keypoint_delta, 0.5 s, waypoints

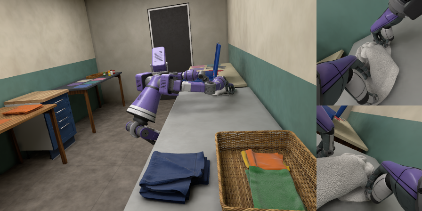R 639 591 2157, 20 97 17, 72 -26 65, 7, tips 16 40 122, 21 59 124, 4 64 124, -13 61 121. L 498 585 2244, 1 100 -1, -98 1 -21, 49, tips 15 -15 124, 21 -79 126, 4 -79 126, -13 -79 121. Base. Camera 608, -3 28 96, 99 12 0

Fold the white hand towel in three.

R498501497489503491510496510t500487503i500509502m500503501r500506500 L501504500501500502493502500t500500500i500502500m500500500r500500500 B500500500
